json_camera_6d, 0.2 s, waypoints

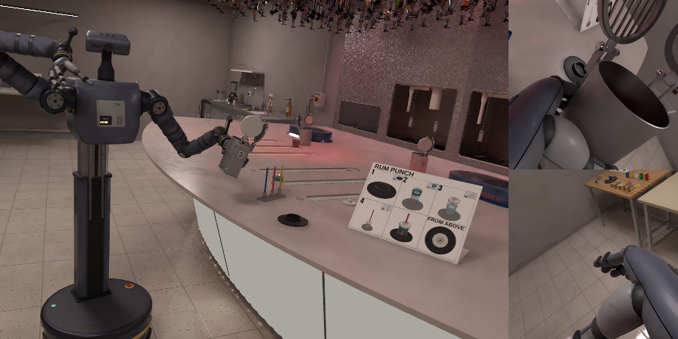R -586 -282 1348, 72 68 -12, -38 24 -89, 96, tips 15 -12 123, 21 106 124, 4 106 125, -13 107 122, -28 104 102. L -85 -54 1776, -10 45 -89, -91 -40 -10, 78, tips 15 6 123, 21 -86 125, 4 -88 126, -12 -89 122, -28 -87 109. Base. Camera 584, 10 -97 -23
{"right": {"position": [-0.586, -0.282, 1.348], "rotation": [0.581, -0.688, -0.435, -0.382, 0.242, -0.892], "gripper": 0.096, "thumb": [0.015, -0.012, 0.123], "index": [0.021, 0.106, 0.124], "middle": [0.004, 0.106, 0.125], "ring": [-0.013, 0.107, 0.122], "little": [-0.028, 0.104, 0.102]}, "left": {"position": [-0.085, -0.054, 1.776], "rotation": [0.395, -0.802, -0.449, -0.913, -0.396, -0.095], "gripper": 0.078, "thumb": [0.015, 0.006, 0.123], "index": [0.021, -0.086, 0.125], "middle": [0.004, -0.088, 0.126], "ring": [-0.012, -0.089, 0.122], "little": [-0.028, -0.087, 0.109]}, "base": [0.000, 0.000, 0.000]}

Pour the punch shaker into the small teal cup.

{"right": {"position": [-0.587, -0.283, 1.349], "rotation": [0.580, -0.689, -0.435, -0.382, 0.242, -0.892], "gripper": 0.096, "thumb": [0.015, -0.012, 0.123], "index": [0.021, 0.106, 0.124], "middle": [0.004, 0.106, 0.125], "ring": [-0.013, 0.107, 0.122], "little": [-0.028, 0.104, 0.102]}, "left": {"position": [-0.077, -0.056, 1.830], "rotation": [0.460, -0.786, -0.413, -0.888, -0.409, -0.210], "gripper": 0.064, "thumb": [0.014, -0.020, 0.124], "index": [0.020, -0.060, 0.122], "middle": [0.005, -0.075, 0.124], "ring": [-0.011, -0.082, 0.122], "little": [-0.026, -0.082, 0.110]}, "base": [0.000, 0.000, 0.000]}
